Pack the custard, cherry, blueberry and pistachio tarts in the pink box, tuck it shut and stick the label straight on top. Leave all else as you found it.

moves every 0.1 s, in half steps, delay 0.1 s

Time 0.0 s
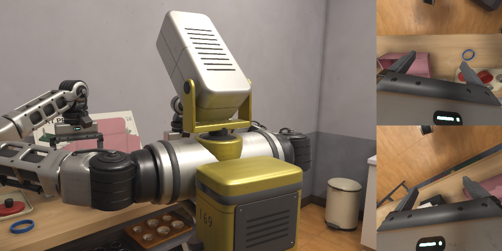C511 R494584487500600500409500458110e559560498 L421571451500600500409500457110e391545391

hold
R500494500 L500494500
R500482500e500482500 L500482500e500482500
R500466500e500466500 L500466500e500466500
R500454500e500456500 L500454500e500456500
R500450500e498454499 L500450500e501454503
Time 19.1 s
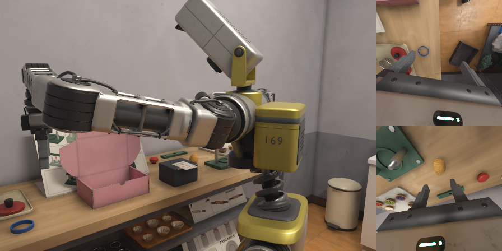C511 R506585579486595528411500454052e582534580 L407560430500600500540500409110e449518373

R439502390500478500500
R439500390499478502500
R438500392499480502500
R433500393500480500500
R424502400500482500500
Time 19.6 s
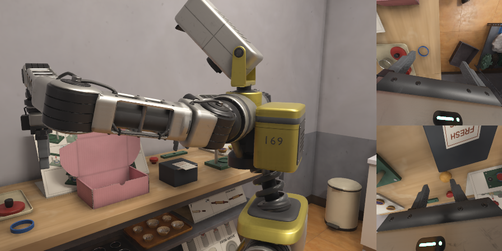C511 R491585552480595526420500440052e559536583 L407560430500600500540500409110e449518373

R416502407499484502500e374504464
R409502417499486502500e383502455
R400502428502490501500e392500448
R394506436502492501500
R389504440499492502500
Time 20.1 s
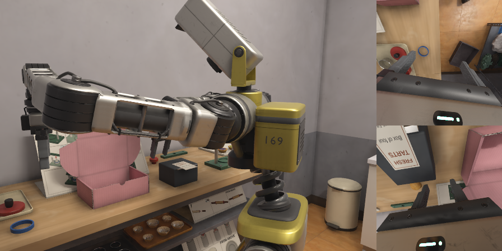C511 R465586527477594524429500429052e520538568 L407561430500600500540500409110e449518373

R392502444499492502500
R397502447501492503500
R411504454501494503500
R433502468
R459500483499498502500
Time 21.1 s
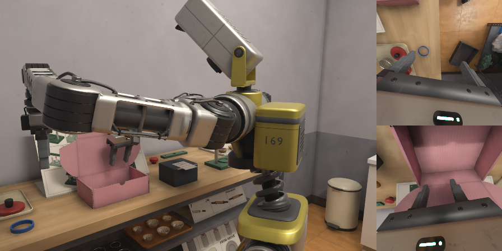C511 R435587511474594522434500425052e501537549 L407560430500600500540500409110e449518373

R540500522496510500500
R567498536494516499500
R587498545490522497500
R601498552488526498500
R607498558488528498500
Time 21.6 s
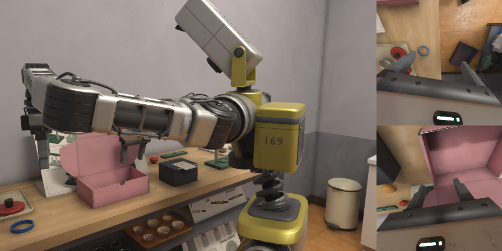C511 R451586519478595520425496434068e514539564 L407561430500600500540500409110e449518373

R603500567487534495500
R592500577485542494500
R571504591483550493500
R549506599481554492500
R526510603481558490500
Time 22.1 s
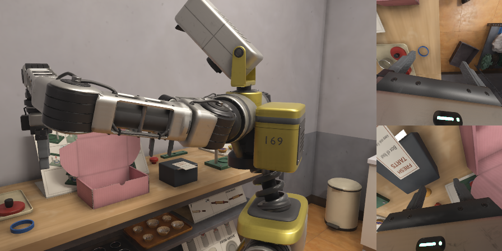C511 R475587540487598513406492468068e540540578 L407560430500600500540500409110e449518373

R513516602482558488500
R506532594485552490500
R504550582489544492500
R502554556491530495500
R502546530496516498500
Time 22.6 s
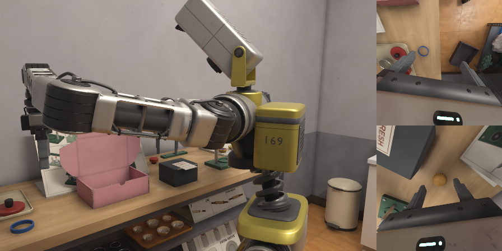C511 R478594563499600501401499512068e548542580 L407560430500600500540500409110e449518373

R501526512
hold
R500500500
hold
R501504498
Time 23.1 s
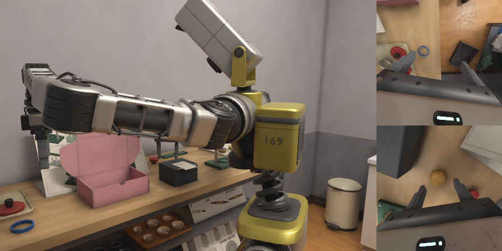C511 R478600567500600500402500519068e549544580 L407560430500600500540500409110e449518373

R501516498
R503532499
R503542499
R500542500
R500536500
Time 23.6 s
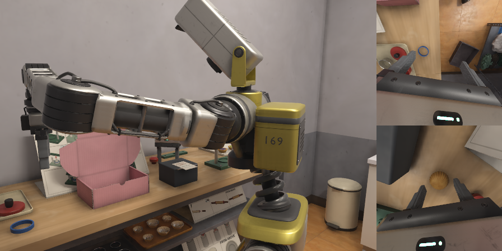C511 R478607567500600500402500519068e549547580 L407560430500600500540500409110e449518373

R500528500
R500520500
R500512500
hold
hold
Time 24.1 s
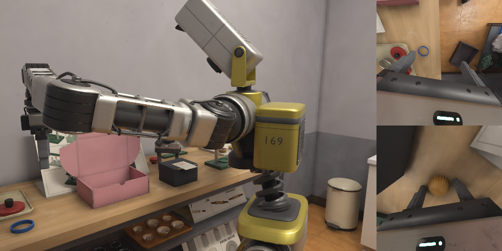C511 R478613566500600500402500519068e549549579 L407560430500600500540500409110e449518373

R500502500500500500497
hold
R502502501500500500497
hold
R500502500500500500497
hold
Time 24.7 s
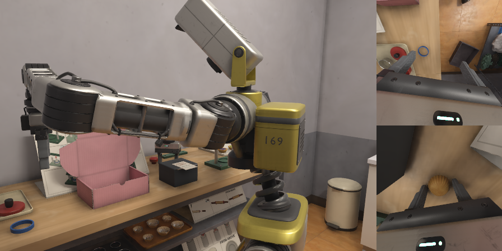C511 R478613566500600500402500519062e549549579 L407561430500600500540500409110e449518373

R500502500500500500497
hold
R500502500500500500497
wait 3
R500500500
R500496500
R500490500
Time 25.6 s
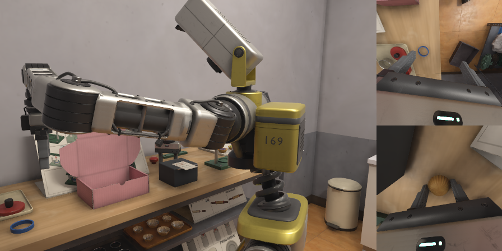C511 R478612566500600500402500519055e549549579 L407561430500600500540500409110e449518373

R500484500
R500480500
R500478500
R500482500
hold
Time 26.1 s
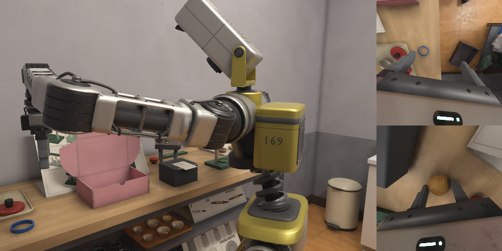C511 R478608566500600500402500519055e549548580 L407560430500600500540500409110e449518373

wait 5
R498500499
hold
hold
hold
R504482502495506504500 L515502519504500497460
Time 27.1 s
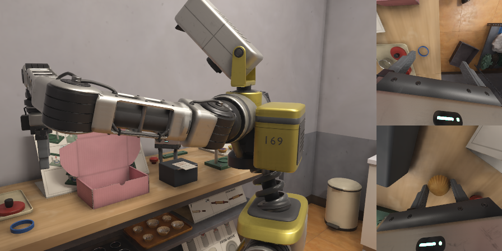C511 R478607566500600500402500519055e549547580 L407560430500600500540500409110e449518373

R508462502488512509500 L530504537510502494500
R512448502478518511500 L544506553517504493500e500498500
R515446501471522512500 L554506563520504493500
R515454501467524511500 L564508575524504490500
R513464500465522511500 L572510586526504489500
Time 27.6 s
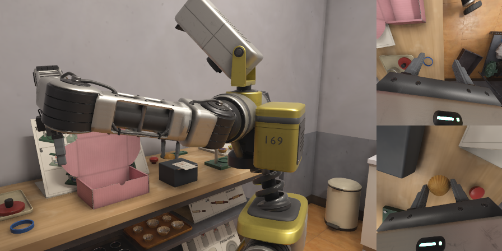C511 R481597567492599486405496531055e557544582 L416562441505599511539508408070e449518373

R512470499464522508500 L576508591527504487500
R512474499463520505500 L576508591527504487500
R512478499463520505500 L577508589529504488500e491506518
R510480499462520507500 L577508589529504488500
R509480500460520506500 L576506591529506488500
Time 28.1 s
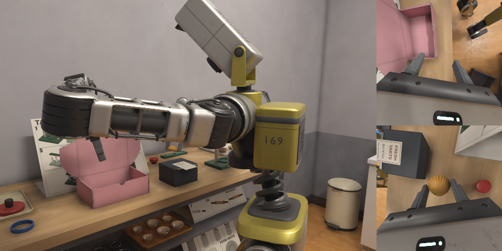C511 R484589567477586455415505552055e569543582 L438564467517592537537529412070e446521378

R511482501461520504500 L576506591529506488500
R511482501463520505500 L574506590529504488500
R511482501463518505500 L575506588529504488500e483512543
R508482502461518504500 L575506588529504488500
R508484502461518504500 L574506590529504488500
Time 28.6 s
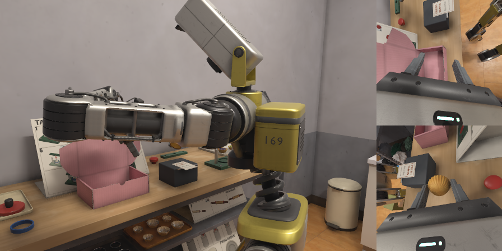C511 R487584567465567435424520561055e575544581 L456566489527579555537545419070e442524386

R508484502461518504500 L571506593529504488500
R510484503461520504500 L566506597529504488500
R509484505461520504500 L557508601529504488500e489530580
R509484505461518504500 L548508605528504490500
R509486505461518504500 L537510609527502492500
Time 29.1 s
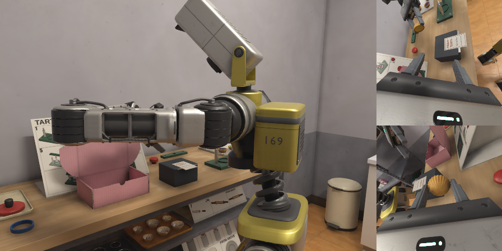C511 R489580568450539423434540564055e581544580 L475568514537559572540560431070e438531404

R510486507461518504500 L530512609527502492500
R510484507461518504500 L524510611527502492500
R508484507463516505500 L522510612527500492500
R506488506469514503500 L519512604526500494500
R506492506476512503500 L518512594523500494500
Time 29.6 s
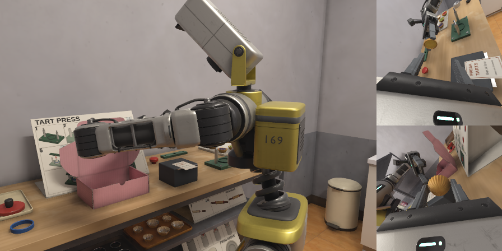C511 R491575570435507425442560555055e586544578 L484570546544534583544572447070e444552432

L513508573519500494500
R502498501 L506506551514500496500
L502506526
hold
hold
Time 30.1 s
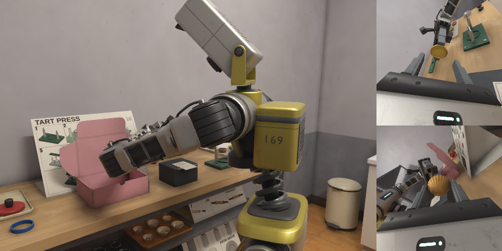C511 R492575570432500427444564553055e586544578 L487572560546522586547576456070e452562441

hold
L504502514
L511506526
L516508534
L518510535
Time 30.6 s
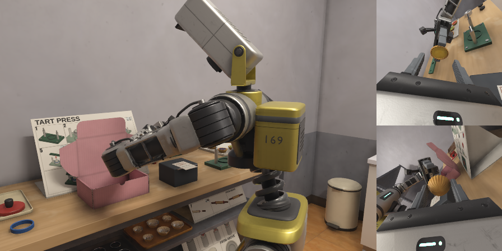C511 R492575570432500427444564553055e586544578 L488573563545522586547577456070e453563444

L515508531
L514506525
L511506522
L508506518
L506504510
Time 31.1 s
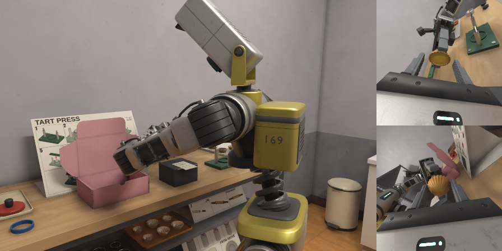C511 R492575570432500427444564553055e586544578 L492575571545522586547577456070e459564451

L503500504
hold
hold
L500500500500500500497
hold
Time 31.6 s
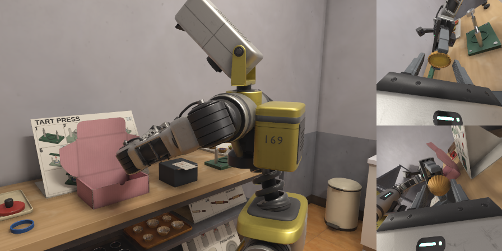C511 R492575570432500427444564553055e586544578 L493575572545522586547576456069e460564453

L500500500500500500497
hold
L500500500500500500497
hold
L500500500500500500497
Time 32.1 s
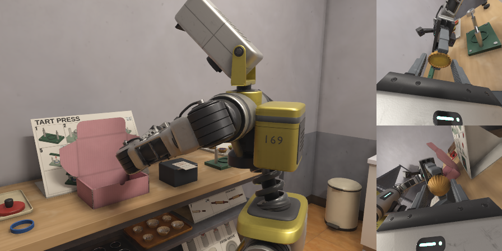C511 R492575570432500427444564553055e586544578 L493575572545522586547576456061e460564453

hold
L500500500500500500497
hold
L500500500500500500497
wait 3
R500500500498500499513
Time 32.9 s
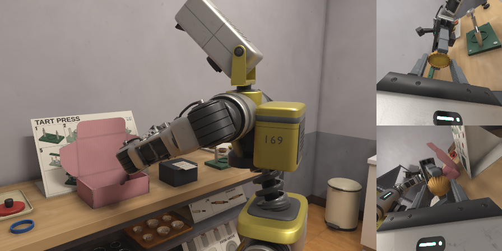C511 R492575570432500427444564553055e586544578 L493575572545522586547576456055e460564453

hold
hold
hold
R506498506
R520492518
R533490531503500499500 L494498490
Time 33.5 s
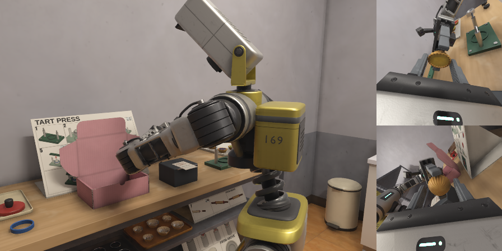C511 R493574571432500427444565552068e587544578 L493575572545522586547576456055e460564453

R542490541507496499500 L486494472499500502500
R551492548518492496500 L476492451497500510500
R561498556534486491500 L473496433494502520500e436444445
R571502561545480488500 L468500419490502531500e432414441
R577504569551478486500 L466502411484502542500e439390440
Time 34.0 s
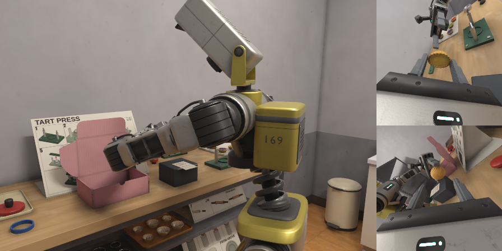C511 R505573582436513424443559558068e589540578 L489574562544527586541579454055e451558444

R581506573553478486500 L463504408482504547500e454386441
R583506574555476486500 L462506407482506547500
R582506576555476486500 L455508410482508547500
R582506576553476486500 L449510413479508548500
R581504578554476484500 L441510420477510547500
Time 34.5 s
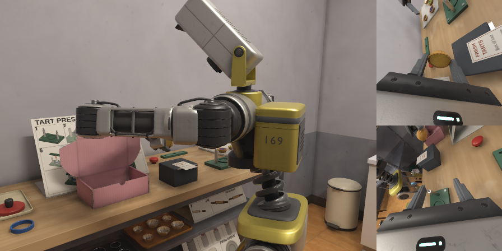C511 R529574604458560432435532569068e587537579 L477575536528558577502580440055e439529425

R580502579556476485500 L433512425476512544500e499444456
R581502582556476485500 L424516430473516542500e501456464
R582502583556476485500 L418516437471518541500e502468471
R581500585556476485500 L413518442472518539500e502474479
R581498585556476485500 L411518443472518539500
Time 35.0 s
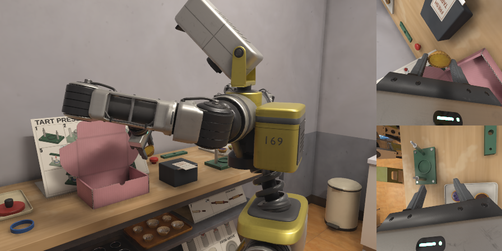C511 R551574625480591464423508564068e589534578 L457579517508581559465557426055e439518415

R581500587556476485500 L408518443470516538500
R580504588556474485500 L407516445470518538500
R580520588552474483500 L404518450468518537500
R577542585550474479500 L403520457469516536500
R569562574544476478500 L413518467473516529500
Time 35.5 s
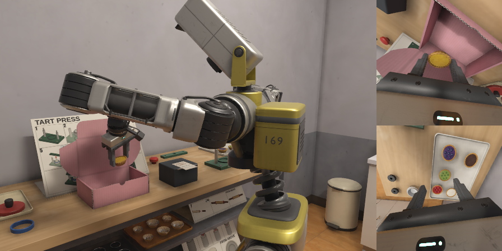C511 R573577648497600509411494545068e598529574 L432584502485593535438519424055e440514414

R555578557532480479500 L430516478478512520500
R539576541521486482500 L456512490487506511500
R523562528514490487500 L480506498494502506500
R512538516508494493500
R504516505
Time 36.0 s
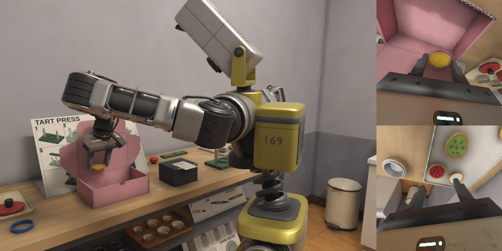C511 R584593660510595531405499532068e598530574 L419587498475594524431500427055e440515416

hold
R500500500
hold
R498504499500496500500 L499510502
R497508501500486500500 L496530507
R499514502500474500500 L497550510
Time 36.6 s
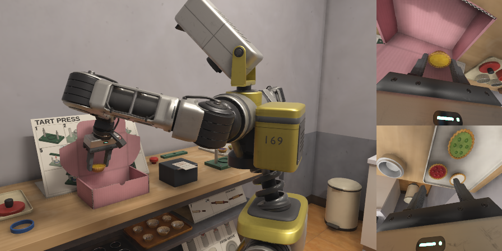C511 R585596660510594532404500530068e598530574 L419588499475594524431500427055e440515417

R499520502500466500500 L499566506500502500500
R498524499500462500500 L499570502
R498526499500462500500 L500562500
R500528500502472501500 L500548500
R497530501500484500500 L500536500
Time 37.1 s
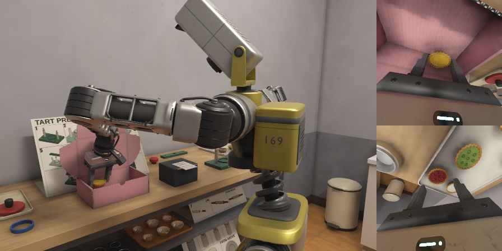C511 R585602661499594534400500497068e599530574 L418605500475594524431500428055e439525421

R498530499500492500500 L500522500
R500532500
R502524501
hold
hold
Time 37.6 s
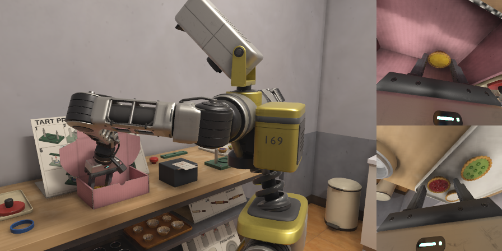C511 R584609661497594534400500492068e597533575 L418609500475594524431500428055e439527422

hold
hold
R500500500500500500497 L500500500500500500514
hold
hold
R500500500500500500497
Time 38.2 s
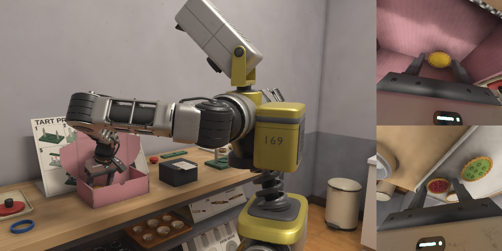C511 R584609661497594534400500492065e597533575 L418609500475594524431500428069e439527422

hold
R500500500500500500497
hold
R500500500500500500497
hold
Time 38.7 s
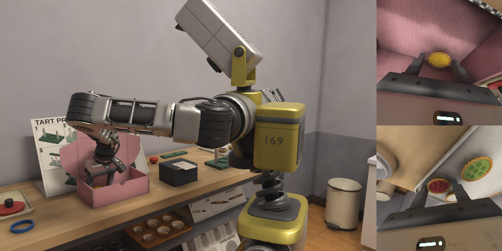C511 R584609661497594534400500492059e597533575 L418609500475594524431500428069e439527422

R500500500500500500497
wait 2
R498496499 L500496500
R497478496 L500480500
R494456494 L500460500
R486434488 L500438500
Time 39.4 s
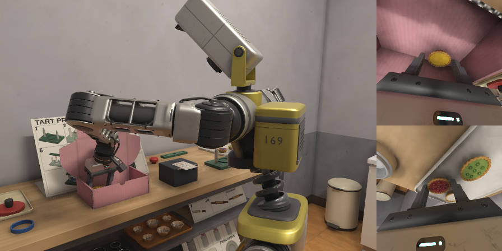C511 R584607660497594534400500492055e597531575 L418607500475594524431500428069e439526421

R477422479500498500500 L501424498
R463424467500496500500 L500418484499496497500e505452478
R446438453498492499500 L501422469497492496500
R424460434498488499500e525474479 L502434442497484494500
R411480420498486499500e522480480 L503444418494478490500
